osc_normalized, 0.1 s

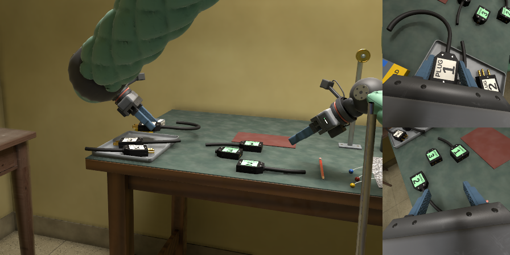R 715 187 889, 36 69 -64, 89 -46 0, 75. L 847 643 864, 11 -71 -69, -99 -15 0, 54. Camera -366 298 1174, 95 17 -25, 18 -98 2

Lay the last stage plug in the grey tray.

[-0.001, -0.002, 0.002, 0.000, 0.000, 0.000, -0.37, 0.001, -0.001, -0.066, 0.000, 0.000, 0.000, 0.28]
